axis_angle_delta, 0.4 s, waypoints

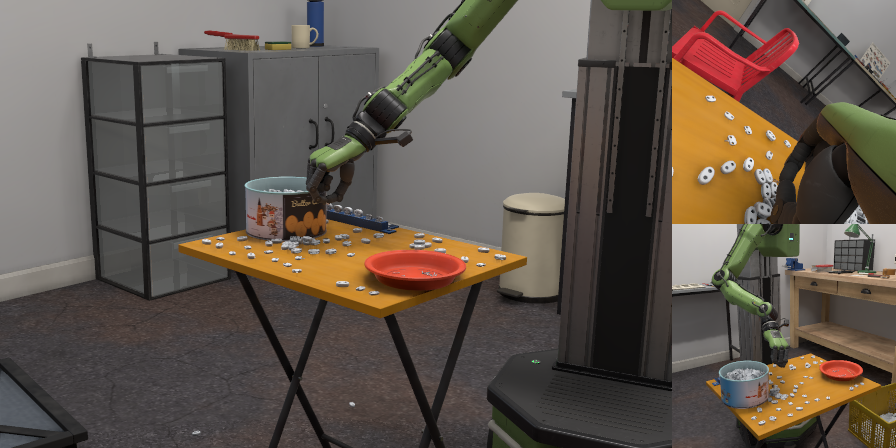R 423 -499 79, 10 -20 -98, 86 -48 18, 0, tips 17 40 106, 19 52 108, 7 44 67, -10 42 59. Base. Camera 1869 233 444, -87 -43 -24, -44 90 1

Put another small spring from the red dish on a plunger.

position: -0.2 0.0 -0.9; rotation: -0.38 -0.08 0.92 15.1; thumb: 0.0 0.2 -0.1; index: 0.0 -0.2 -0.1; middle: 0.0 0.0 0.0; ring: 0.0 0.0 0.0
base: 0.0 0.0 0.0
